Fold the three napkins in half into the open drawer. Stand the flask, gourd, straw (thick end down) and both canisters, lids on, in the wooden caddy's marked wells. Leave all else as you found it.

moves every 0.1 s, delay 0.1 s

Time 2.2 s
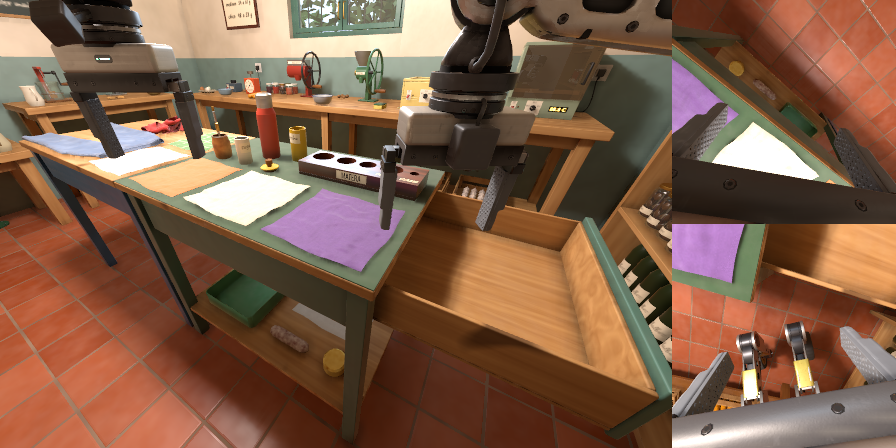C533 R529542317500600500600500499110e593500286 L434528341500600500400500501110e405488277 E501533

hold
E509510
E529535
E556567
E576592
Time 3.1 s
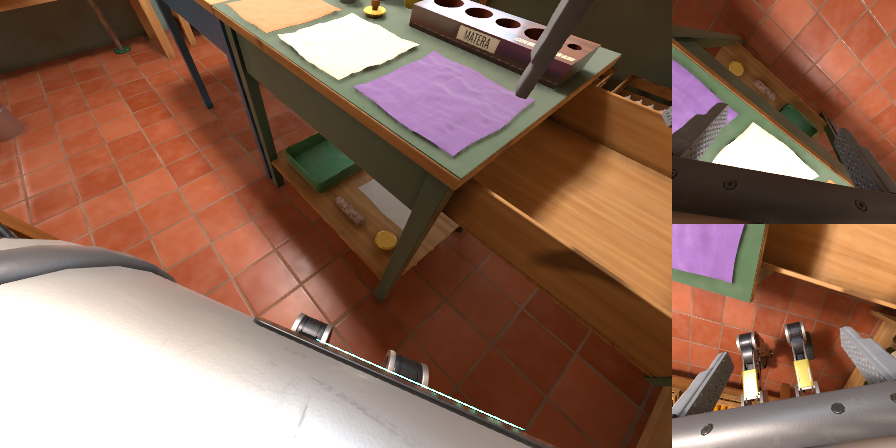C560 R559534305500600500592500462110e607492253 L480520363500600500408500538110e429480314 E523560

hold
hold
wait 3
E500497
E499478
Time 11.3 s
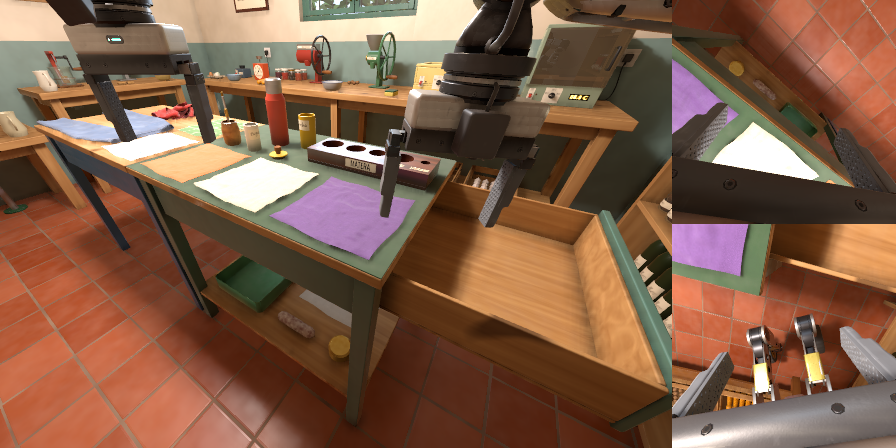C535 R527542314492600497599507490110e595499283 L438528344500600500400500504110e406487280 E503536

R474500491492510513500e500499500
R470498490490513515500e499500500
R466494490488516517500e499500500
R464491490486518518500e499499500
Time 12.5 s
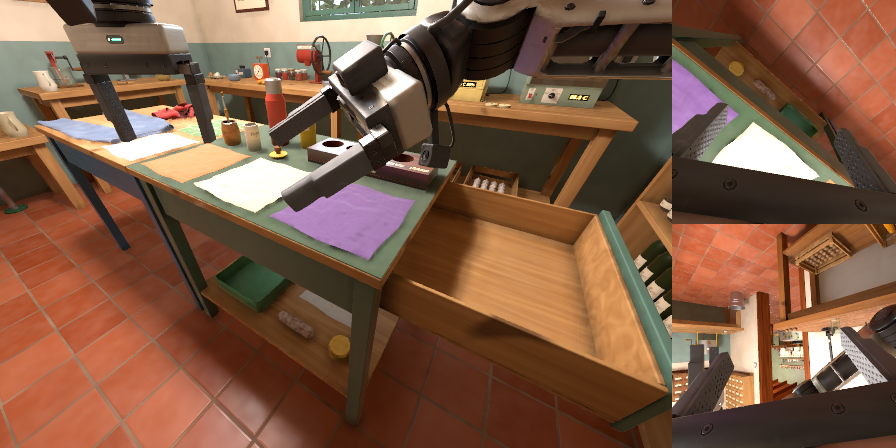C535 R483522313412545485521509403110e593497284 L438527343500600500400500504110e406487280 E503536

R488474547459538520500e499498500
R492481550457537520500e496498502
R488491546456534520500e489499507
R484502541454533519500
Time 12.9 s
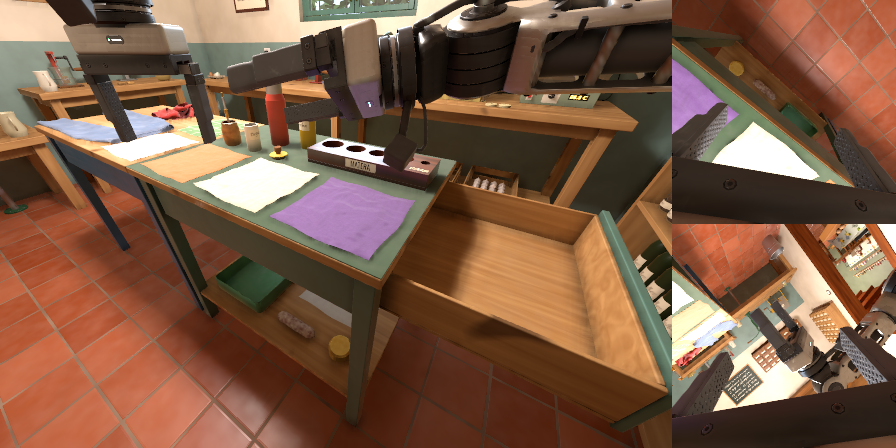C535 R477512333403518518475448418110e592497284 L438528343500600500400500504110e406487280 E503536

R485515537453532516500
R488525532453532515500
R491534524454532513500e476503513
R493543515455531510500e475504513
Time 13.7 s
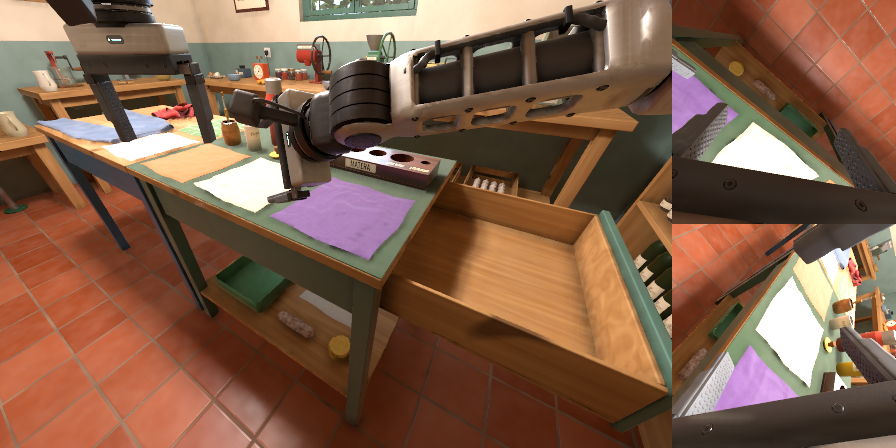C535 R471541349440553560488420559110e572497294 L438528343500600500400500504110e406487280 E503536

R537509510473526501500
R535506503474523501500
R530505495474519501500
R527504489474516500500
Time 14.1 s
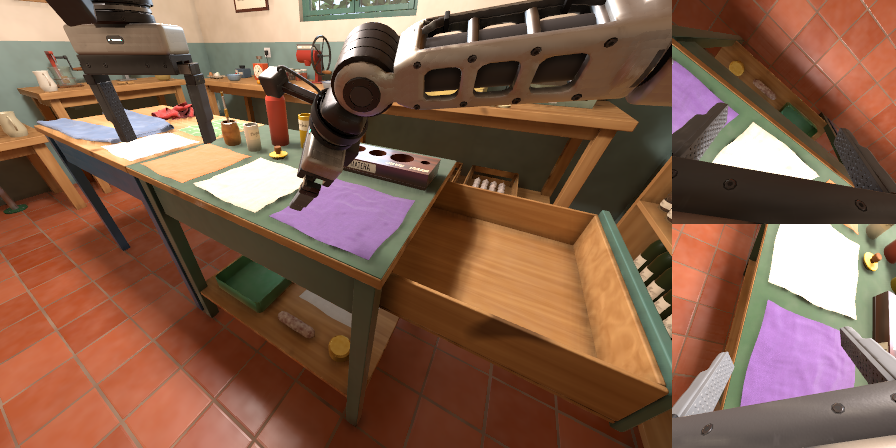C535 R485545352461576552517450585110e572498294 L438528343500600500400500504110e406487280 E503536

R532506488477515497500
R537509487480515492500
R539508487482514490500
R536505486484512490500
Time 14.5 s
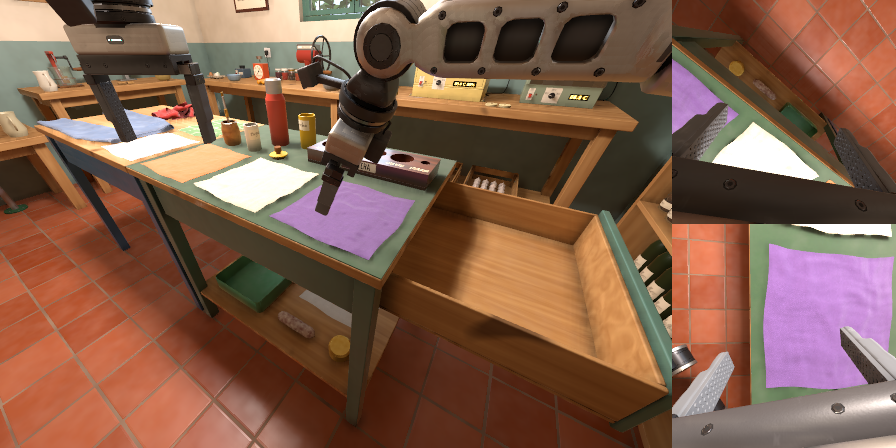C535 R500548346477592531535478591110e575499294 L438528343500600500400500504110e406487280 E503536

R533503485486510491500
R528501484487509492500
R524499485488508493500
R520498487490506494500
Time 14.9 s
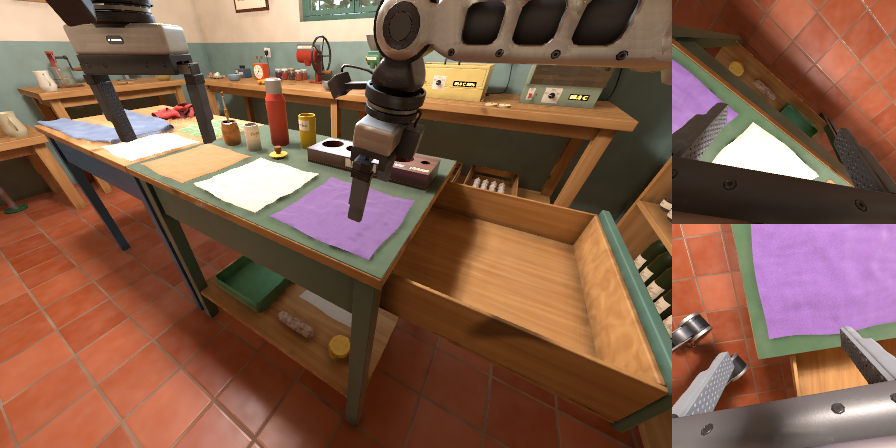C535 R513549340492599514547492588110e577498292 L438528343500600500400500504110e406487280 E503536

R517498489491505496500
R513499491493504497500
R509499493495503497500
R505499496497501498500
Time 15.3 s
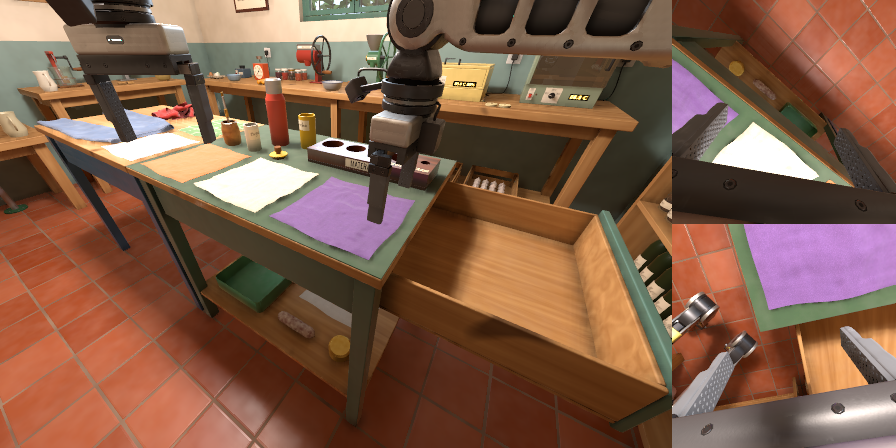C535 R520548336499600502553499585110e579498292 L438528343500600500400500504110e406487280 E503536

R502499498
hold
R500500500
hold
L500500500500500500460
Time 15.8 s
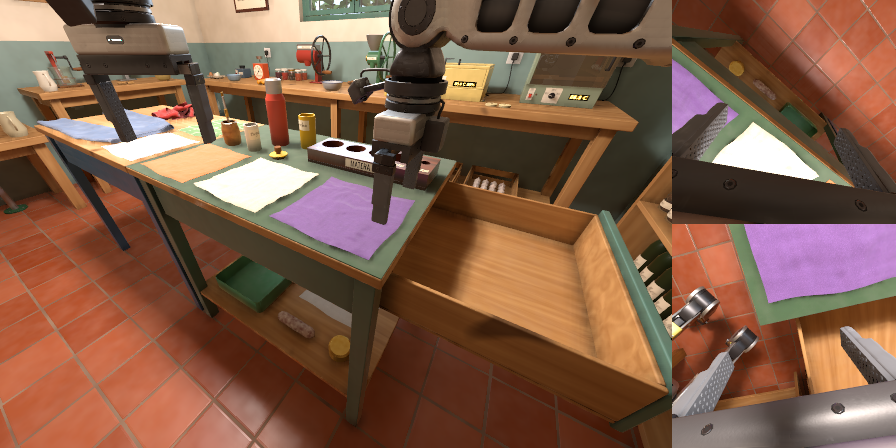C535 R521548335500600500553500585110e579498291 L438528344500600500400500504110e406487280 E503536

L502501500500502500460
L504502501500506500460
L508504503500511500478
L511505504500514500500
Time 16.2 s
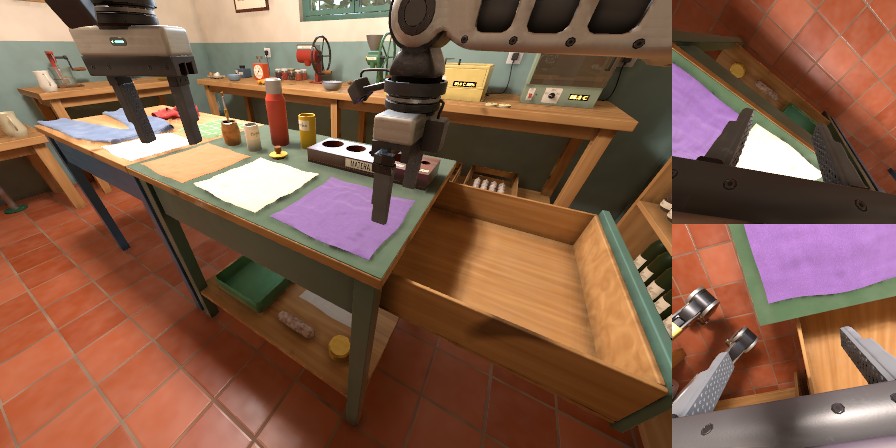C535 R521548335500600500553500585110e579498292 L439528344500600500401500510050e406487281 E503536

L513506504500516500500
L513506503500517500500
L513506503500518500500
L513506503500518500500e507501506
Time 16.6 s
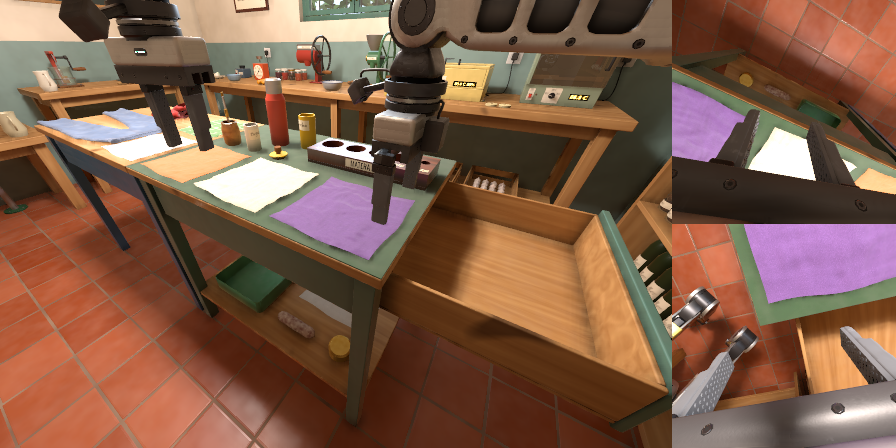C535 R521548335500600500553500585110e579498291 L445531345500600500406500534050e409489284 E503536

L513506504500517500500e508501506
L513505504500517500500e508502506
L513505504500517500500
L514506504500517500500
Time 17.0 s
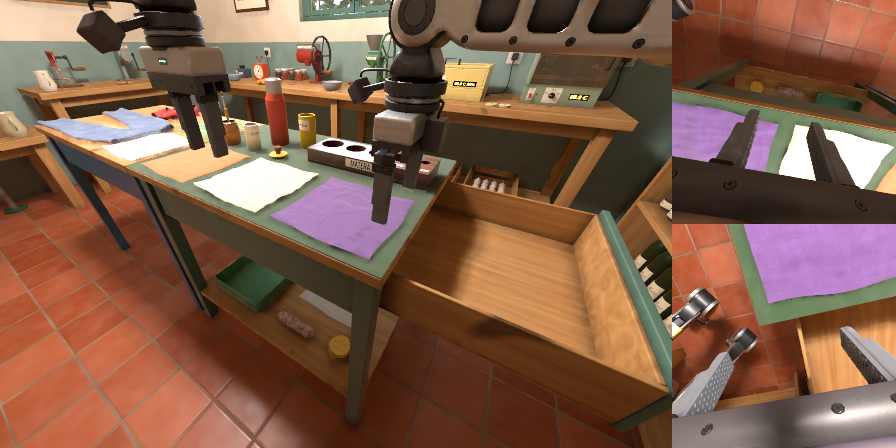C535 R521548335500600500553500585110e579498291 L450533347500600500418500558050e412490287 E503536

L513506504500517500500
L513506503500517500500
L513506503500517500500
L513506504500517499500
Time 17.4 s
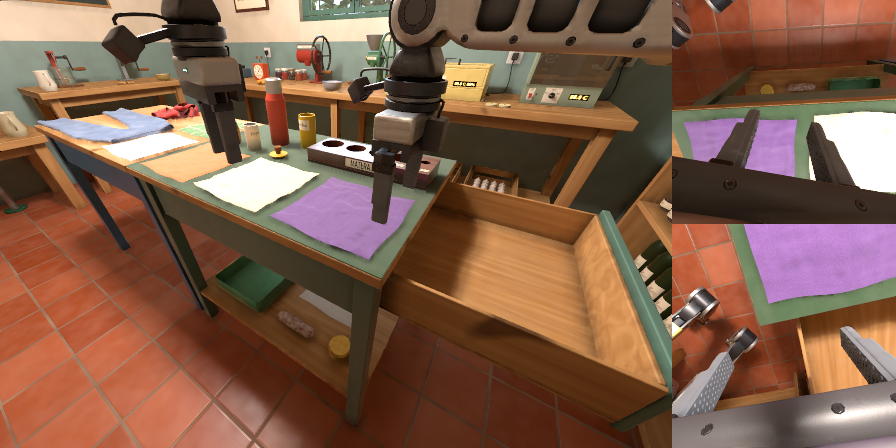C535 R521548335500600500553500585110e579498291 L456536349500600500436500577050e415492290 E503536

L513506504500517499500e508502505
L513506504500517500500
L513506503500517500500
L513506503500517500500
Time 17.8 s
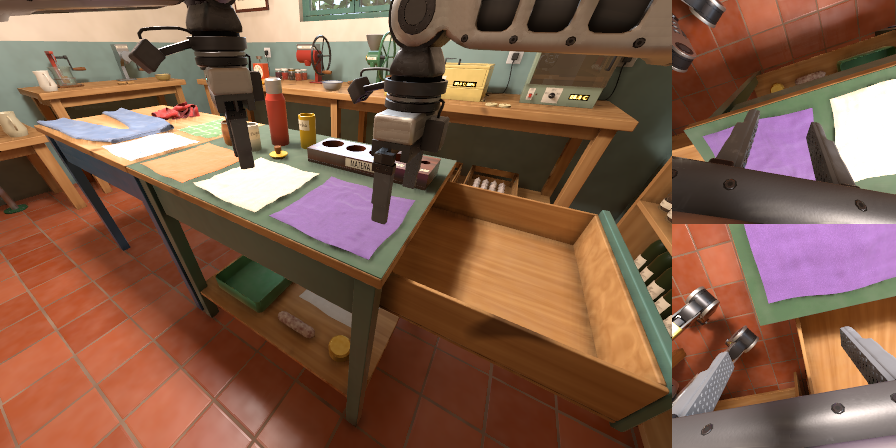C535 R521548335500600500553500585110e579498292 L462538350500600500458500591050e419493293 E503536

L513506504501517500500
L513506504501517500500
L513506504500518500500
L513506503500518500500
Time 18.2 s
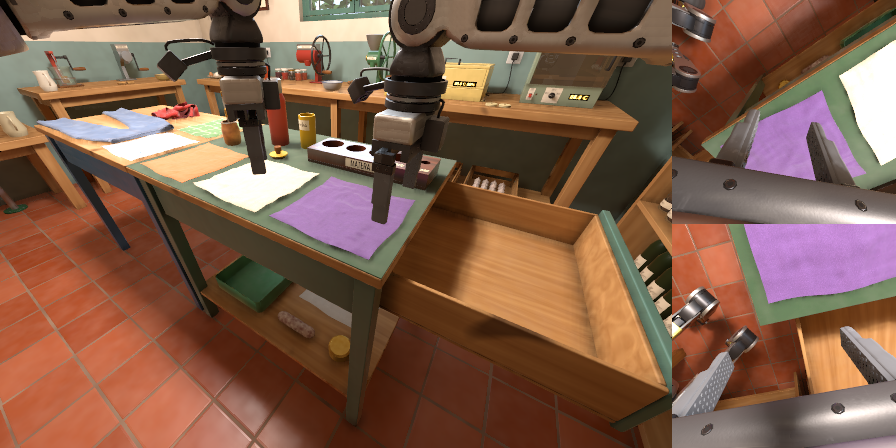C535 R521548335500600500553500585110e579498291 L467541352500600500483500598050e422495296 E503536

L513506503500517500500e511502505
L513506504500517500500e511501504
L513505504500517500500
L513506504500517500500
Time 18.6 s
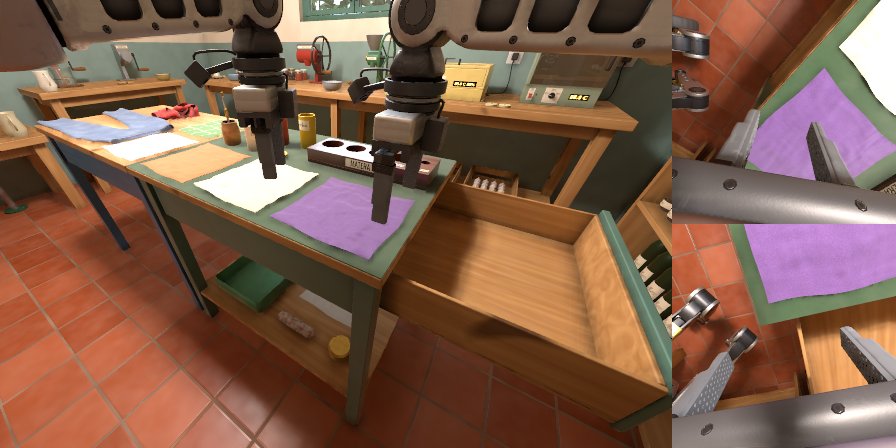C535 R521548335500600500553500585110e579498291 L473544354500600500509500600050e427497298 E503536

L513506503500517500500
L513506504500517500500
L513506504500517500500
L513506503500517500500
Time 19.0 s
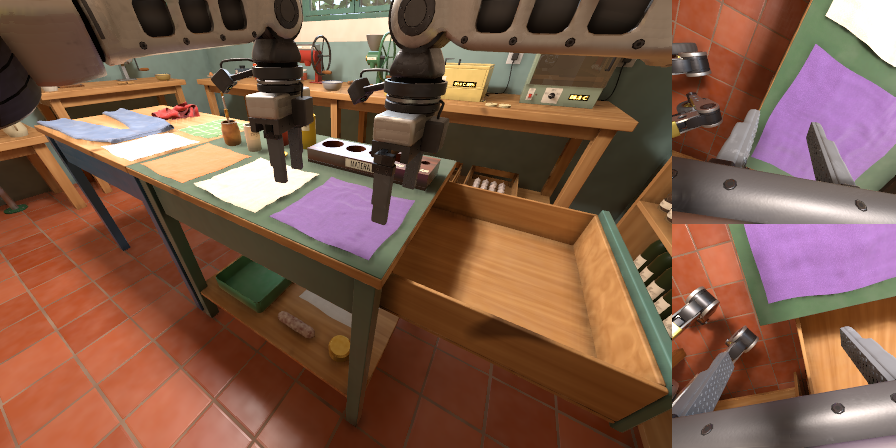C535 R521548335500600500553500585110e579498292 L479546355500600500534500594050e431500301 E503536

L512505503500515500500
L509504503500511500500
L505502501500507500500
hold
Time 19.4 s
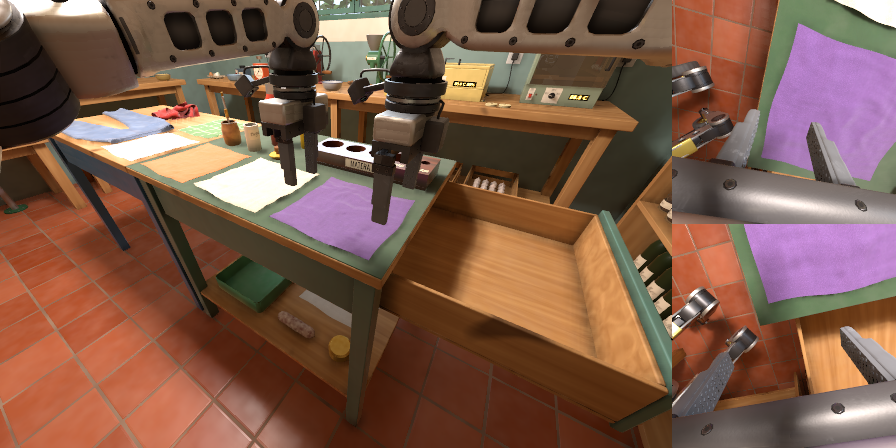C535 R521548335500600500553500585110e579498291 L483548356500600500552501585050e436502303 E503536

L500500500
hold
hold
B500500497
B500500489
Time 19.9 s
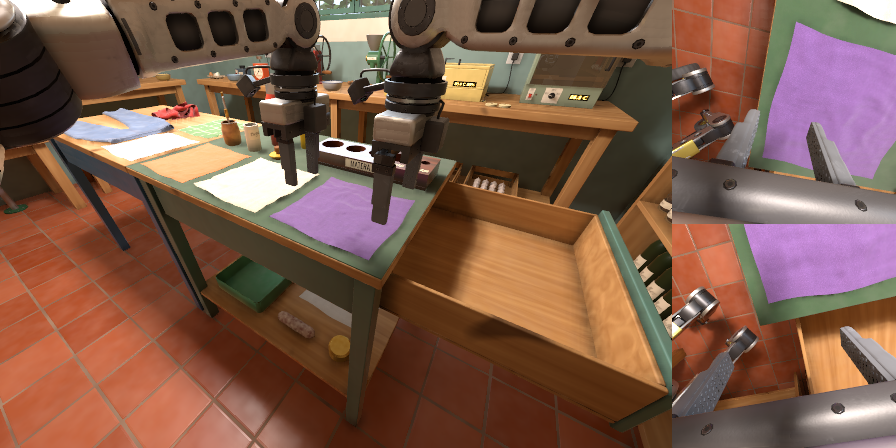C535 R521548335500600500553500585110e579498292 L483548356500600500553500585050e436503303 E503536

B500500479
R501500500 L501500500 B500500468
R501500500500501500500 B500500458
L501500500 B500500448
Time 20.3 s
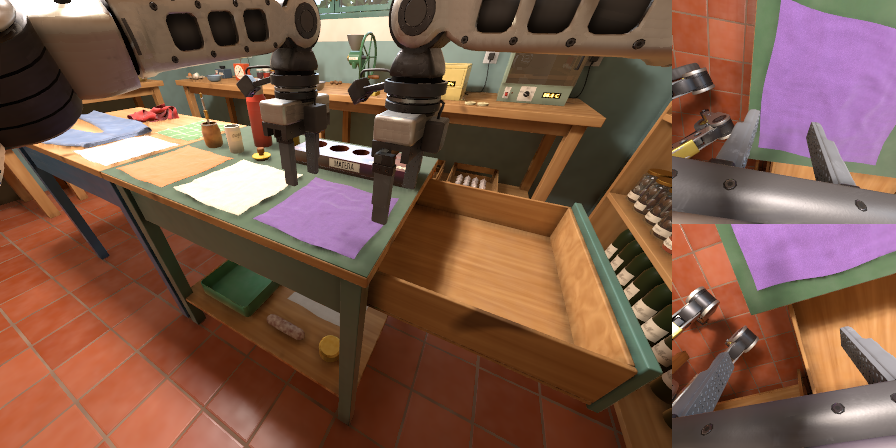C535 R521548335500600500553500585110e578498293 L483548356500600500553500585050e435503302 E503536

L501500500 B500500440
B500500434
R501500500 L501500500 B500500429
B500500424
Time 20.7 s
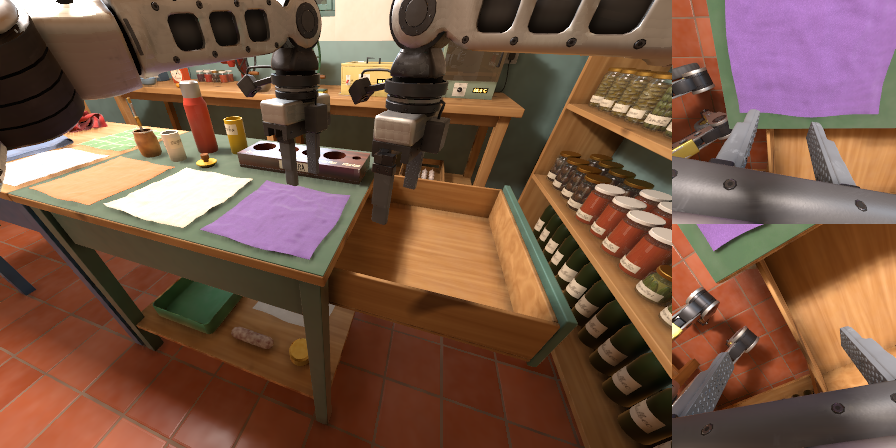C535 R521548335500600500554500584110e577498294 L484548356500600500553501585050e434503301 E503536

B500500421
B500500421
B500500421
B500500423
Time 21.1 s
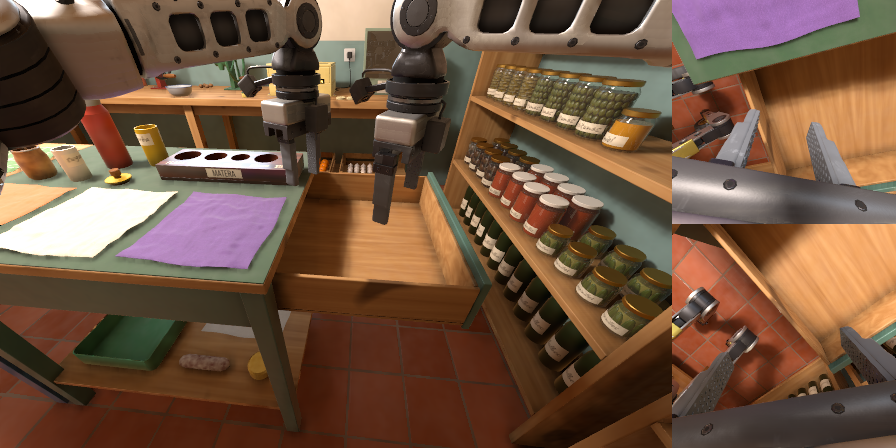C535 R522548335500600500554500584110e577498294 L484548357499600500553501585050e434503301 E503536

B500500426
B500500431
B500500437
B500500445
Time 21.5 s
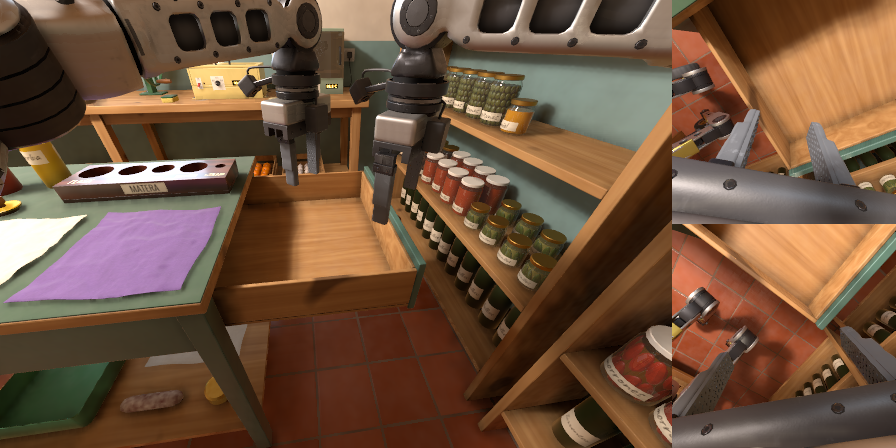C535 R522548335500600500554500584110e578498293 L484548357499600500553501585050e435503301 E503536

B500500454
R499500500 L499500500 B500500463
B500500473
R499500500 L499500500 B500500483
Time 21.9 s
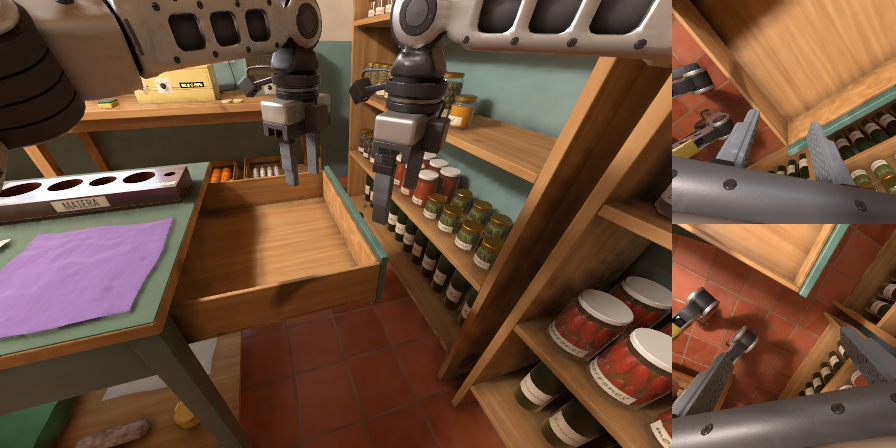C535 R521548335500600500554500584110e579498292 L484548356499600500553501585050e436503302 E503536

R499500500 L498500500 B501500493
B509500499
B524500501
B539500501
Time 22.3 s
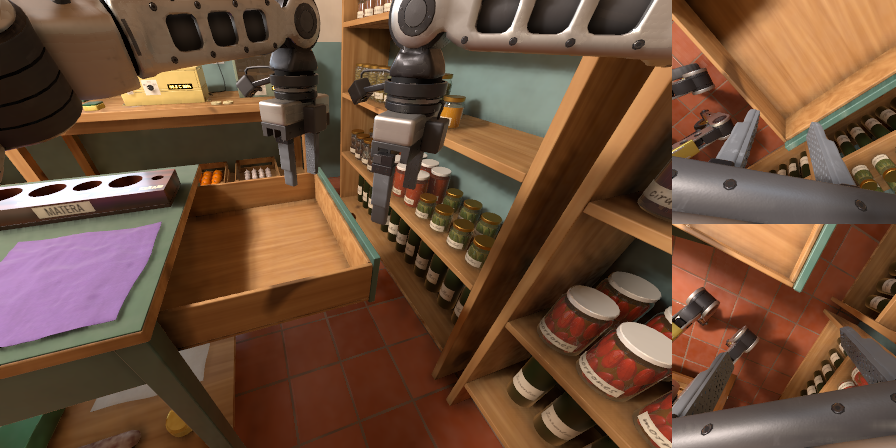C535 R521548335500600501554500584110e579498291 L483548357500600500553500585050e436503302 E503535

B550500500
B556500500
B558500500
B554500500
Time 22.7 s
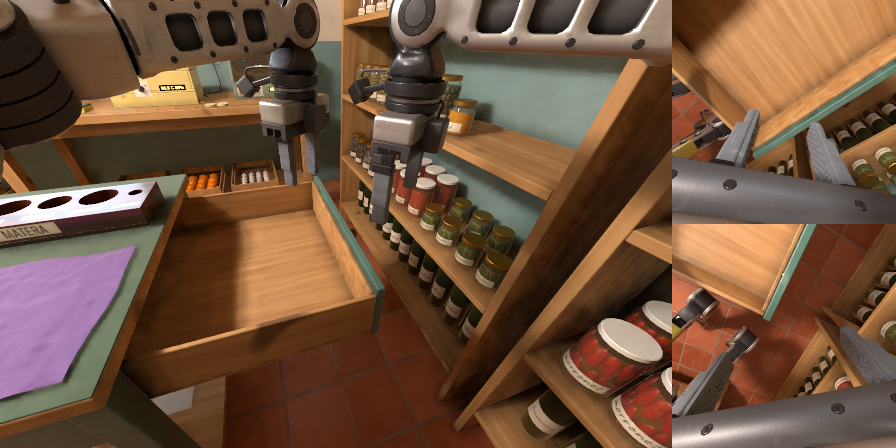C535 R521548335500600500554500584110e579498288 L483548357500600500553500585050e436503300 E503536

B545500499
B533500500
B518500500
B505500502
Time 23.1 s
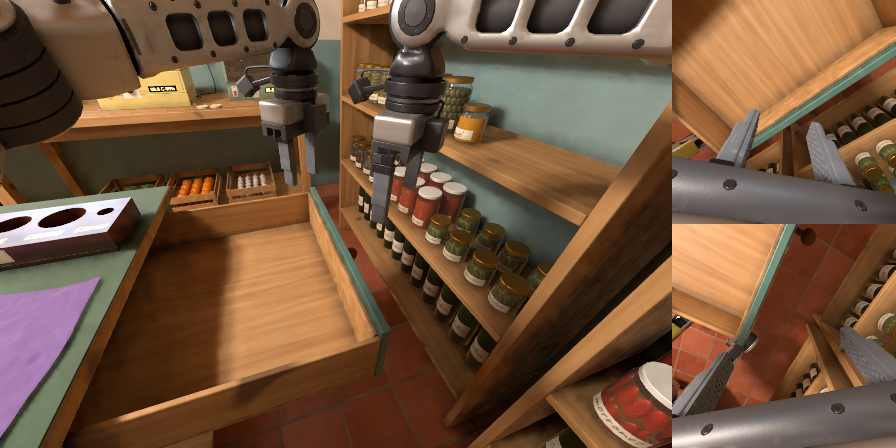C535 R521548335500600500554500584110e579498290 L483548356500600499553501585050e436503302 E503536

B498500509
B498500519
R499500500 B499500530
R499500501500499500500 B500500540
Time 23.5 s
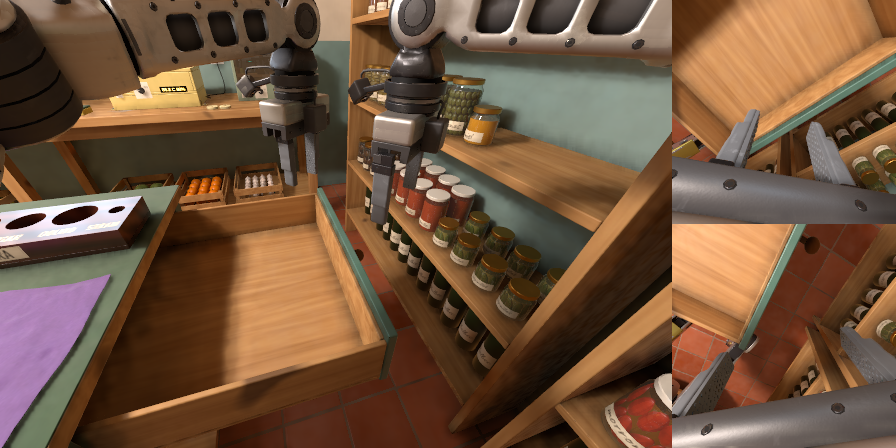C535 R521548335500600500554500584110e580498291 L483548356500600500553501585050e437503304 E503536

L499500499 B501500548
R499500500 B501500556
B501500563
L499500500 B500500569
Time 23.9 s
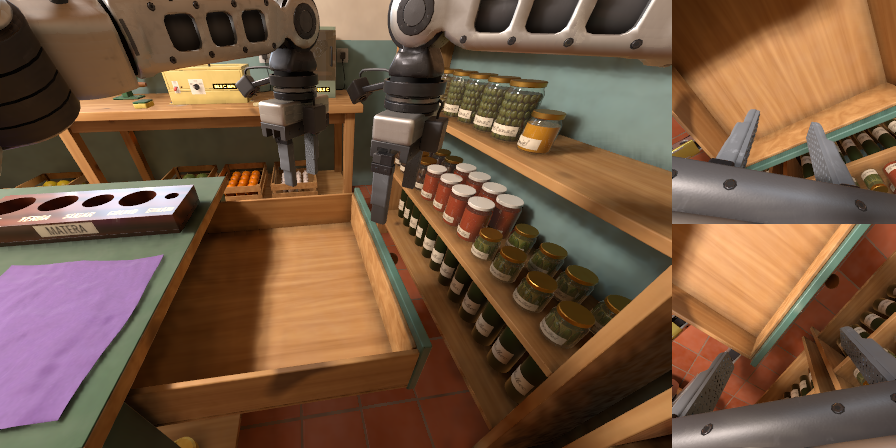C535 R521548335500600500553500585110e580498290 L483548356500600500553501585050e438503304 E503536

R499500500 B500500574
B500500578
B500500580
B500500580
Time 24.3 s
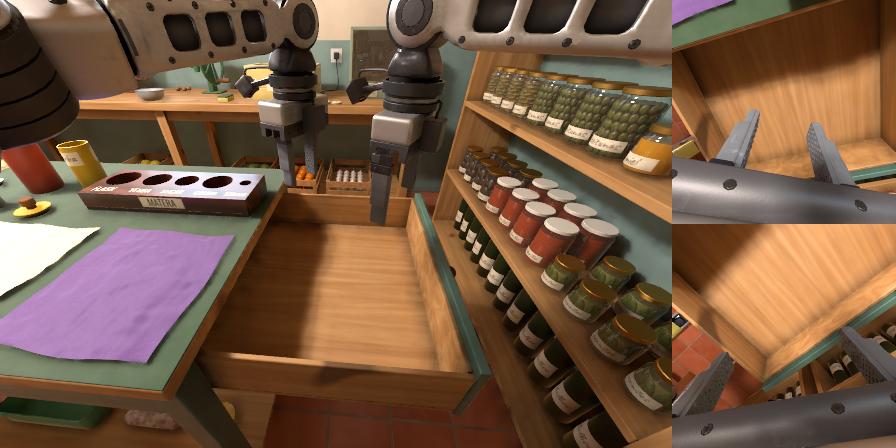C535 R521548335500600500553500585110e581498289 L483548356500600500553500585050e438503305 E503536

L500499500 B500500580
Le501497498 B500500578
B500500575
B500500571
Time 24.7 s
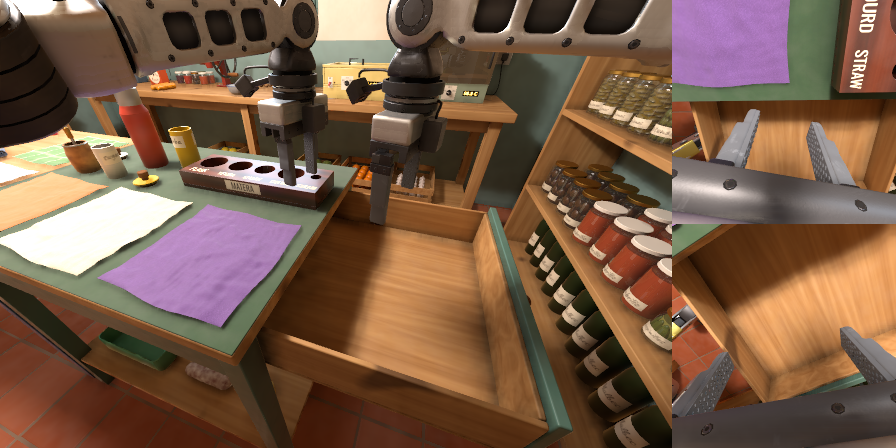C535 R521548335500600500553500585110e581498289 L483548356500600500553500585050e438502304 E503536

B500500565
B500500558
R501500500 B500500550
L501500500 B500500542
